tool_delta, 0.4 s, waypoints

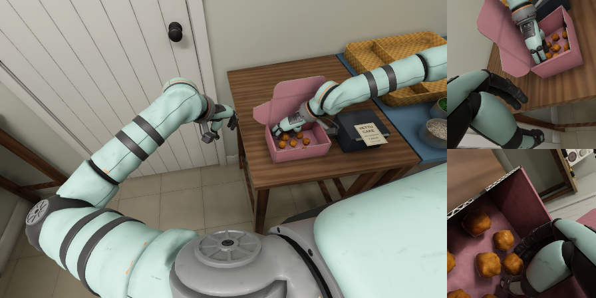R 156 594 485, -1 98 22, -100 0 -5, 32, tips 13 17 104, 18 62 106, 3 61 105. L -41 461 407, -6 100 7, -74 0 -67, 40, tips 12 -13 104, 18 -65 105, 4 -66 105. Base. Camera 614, -8 80 60, 100 9 0

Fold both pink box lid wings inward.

R494493459497500496508t500496500i500504500m500503500 L499478499508501524500t500500500i500500500m500500500 B500500500
